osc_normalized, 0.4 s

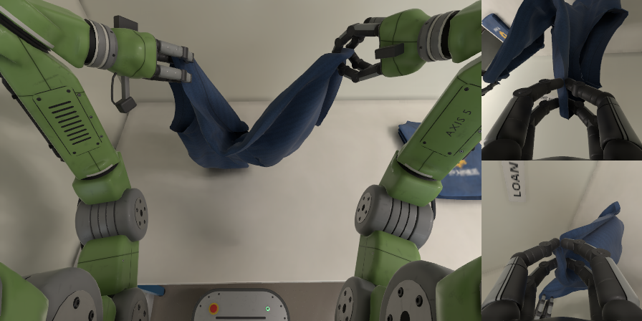R 540 -209 482, 71 41 -58, -50 -29 -82, 0, tips 19 -9 146, 18 6 144, -18 9 146, -18 -10 146. L 514 115 466, 58 -53 -62, 44 84 -32, 0, tips 18 10 144, 18 -4 143, -18 -8 143, -18 9 144. Base. Head 0 56. Camera 105 0 745, 56 0 -83, 0 -100 0

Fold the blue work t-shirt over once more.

[-0.033, -0.054, 0.035, 0.024, -0.028, -0.147, 1.00, 0.000, 0.000, 0.000, 0.000, 0.000, 0.000, 0.000, 0.000, 0.000, 0.000, 0.000, 0.000, -0.005, 0.165, 0.053, -0.143, 0.092, 0.229, 1.00, 0.000, 0.000, 0.000, 0.000, 0.000, 0.000, 0.000, 0.000, 0.000, 0.000, 0.000, 0.000, 0.000, 0.000, 0.000, 0.000, 0.000]
